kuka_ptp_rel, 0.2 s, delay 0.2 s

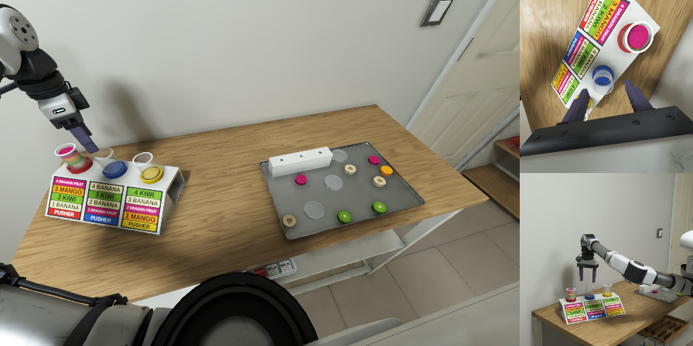R joints -72 106 77 80 76 105 54, 726 279 187, 1 1 -100, 91 41 1, 64. Torso joints 567. Base. Head -15 49. Camera 245 -20 505, 63 -17 -75, -26 -97 0

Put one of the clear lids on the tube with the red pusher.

PTP_REL {A1 -0.88, A2 0.20, A3 -1.47, A4 8.45, A5 -2.35, A6 -1.29, A7 -7.88}
